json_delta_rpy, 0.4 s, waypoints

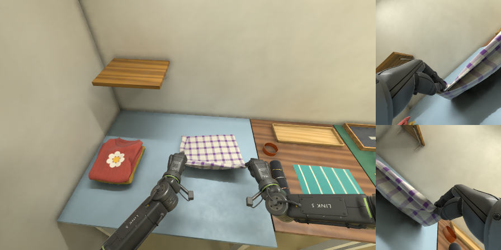R 513 -205 99, 63 13 -77, 75 15 64, 0, tips 12 39 103, 19 42 105, 3 41 107, -10 38 102, -24 40 92. L 513 58 99, 63 -10 -77, -76 11 -64, 0, tips 11 -38 103, 18 -34 102, 5 -45 107, -8 -36 47, -18 -35 42. Base. Camera 134 6 706, 69 6 -72, 9 -100 0

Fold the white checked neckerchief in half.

{"right": {"position": {"x": -52.9, "y": -0.4, "z": -35.3}, "rotation": {"roll": -0.9, "pitch": 3.9, "yaw": 0.0}, "thumb": {"thumb_x": 7.3, "thumb_y": 34.4, "thumb_z": -24.9}, "index": {"index_x": -4.2, "index_y": -25.5, "index_z": -15.0}, "middle": {"middle_x": 2.1, "middle_y": -14.4, "middle_z": -9.1}, "ring": {"ring_x": 0.0, "ring_y": -0.1, "ring_z": 0.0}, "little": {"little_x": 0.1, "little_y": 0.7, "little_z": 0.0}}, "left": {"position": {"x": -52.7, "y": 0.4, "z": -35.4}, "rotation": {"roll": 1.0, "pitch": 3.8, "yaw": 0.0}, "thumb": {"thumb_x": 6.7, "thumb_y": -34.2, "thumb_z": -23.8}, "index": {"index_x": -6.4, "index_y": 12.8, "index_z": -8.4}, "middle": {"middle_x": -3.0, "middle_y": 24.2, "middle_z": -16.6}, "ring": {"ring_x": -0.1, "ring_y": 0.6, "ring_z": 0.6}, "little": {"little_x": 0.5, "little_y": 0.8, "little_z": 0.7}}, "base": {"forward": 0.1, "left": 0.1, "turn_left": 0.0}}
